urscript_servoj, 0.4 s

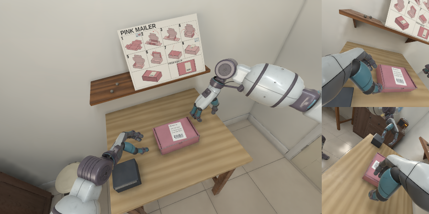R joints 107 40 -70 77 101 -84 -55, 818 -205 966, -1 -16 -99, 1 99 -16, 60, tips 21 18 153, 30 98 155, 6 98 155. L joints 69 47 -37 104 64 -53 63, 803 150 943, 4 -75 -66, -99 -13 8, 60, tips 22 -18 153, 30 -98 154, 6 -98 154. Torso joints 410. Base. Camera 410 122 1551, 68 -16 -71, -33 -94 -11
servoj([1.8647, 0.7050, -1.2167, 1.3408, 1.7557, -1.4631, -0.9587]) # right
rq_move(127) # right
set_thumb([0.021, 0.018, 0.153]) # right
set_index([0.030, 0.098, 0.155]) # right
set_middle([0.006, 0.098, 0.155]) # right
servoj([1.2077, 0.8246, -0.6424, 1.8236, 1.1135, -0.9185, 1.1042]) # left
rq_move(126) # left
set_thumb([0.022, -0.018, 0.153]) # left
set_index([0.030, -0.098, 0.154]) # left
set_middle([0.006, -0.098, 0.154]) # left
set_torso([0.410])
set_base([0.000, 0.000, 0.0000])

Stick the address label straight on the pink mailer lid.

halt
